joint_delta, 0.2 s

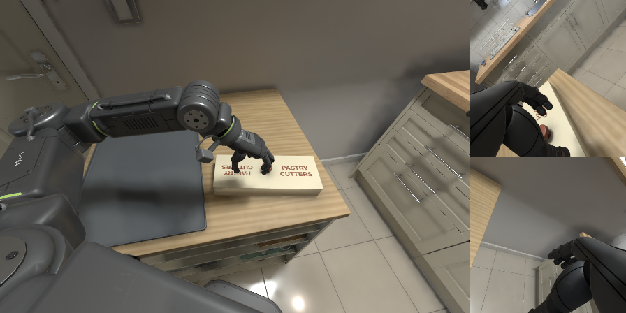R joints -6 124 23 118 -78 57 -136, 466 -294 321, 0 0 -100, 100 0 0, 81, tips 13 -10 103, 18 89 104, 3 90 105, -11 90 102, -24 88 86. L joints 73 53 -70 131 83 -63 7, 392 72 152, -1 -2 -100, -35 94 -2, 53, tips 13 -6 104, 20 -72 105, 6 -71 105, -8 -34 56, -18 -33 50. Torso joints 704. Base. Head 18 51. Camera 125 24 529, 60 20 -77, 32 -95 0

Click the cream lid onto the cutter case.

done
